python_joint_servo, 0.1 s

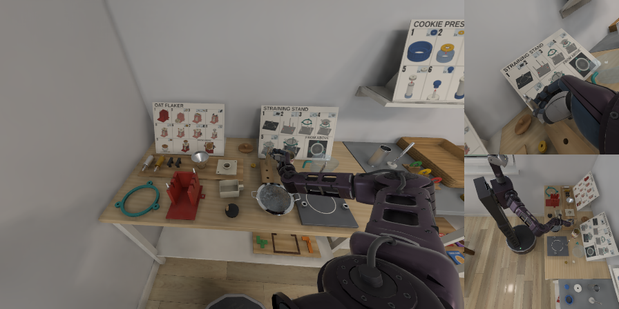R joints 49 74 -86 100 -27 -54 -159, 550 -417 966, 94 23 -26, 24 -97 0, 5, tips 12 30 104, 21 47 106, 6 48 105, -8 33 49, -18 34 44. Torso joints 711. Base. Head -23 42. Camera 128 -36 1439, 68 -29 -67, -39 -92 0
arm.servo_j([0.864, 1.285, -1.499, 1.737, -0.475, -0.947, -2.770])
arm.gripper.move(0.005)
arm.move_thumb(0.012, 0.030, 0.104)
arm.move_index(0.021, 0.047, 0.106)
arm.move_middle(0.006, 0.048, 0.105)
arm.move_ring(-0.008, 0.033, 0.049)
arm.move_little(-0.018, 0.034, 0.044)
torso.move(0.711)
base.move(0.000, 0.000, 0.000)
head.move(-0.404, 0.732)

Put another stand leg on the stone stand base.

arm.servo_j([0.852, 1.451, -1.495, 1.838, -0.530, -0.852, -2.719])
arm.gripper.move(0.000)
arm.move_thumb(0.014, 0.045, 0.099)
arm.move_index(0.018, 0.036, 0.101)
arm.move_middle(0.005, 0.042, 0.102)
arm.move_ring(-0.008, 0.034, 0.048)
